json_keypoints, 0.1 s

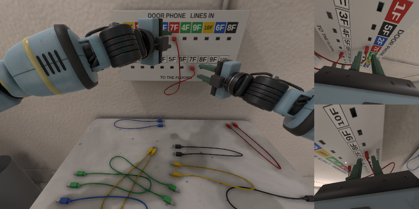R 723 -145 1061, 86 51 0, 0 0 -100, 28. L 719 -13 1166, 87 -49 0, 0 0 100, 28. Base. Head 2 31. Camera 242 3 1204, 86 3 -51, 3 -100 0
{"right": {"points": [619.7, -206.3, 1060.5, 723.0, -145.3, 1084.7, 723.1, -145.3, 1036.7]}, "left": {"points": [614.6, 45.5, 1166.0, 719.3, -13.3, 1189.9, 719.2, -13.4, 1141.9]}, "base": [0.0, 0.0, 0.000], "head": [0.035, 0.540]}

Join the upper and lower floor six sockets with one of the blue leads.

{"right": {"points": [610.0, -214.7, 1060.5, 713.3, -153.7, 1084.7, 713.4, -153.6, 1036.7]}, "left": {"points": [607.5, 50.2, 1166.1, 712.1, -8.6, 1189.9, 712.0, -8.6, 1141.9]}, "base": [-0.2, 0.0, 0.000]}
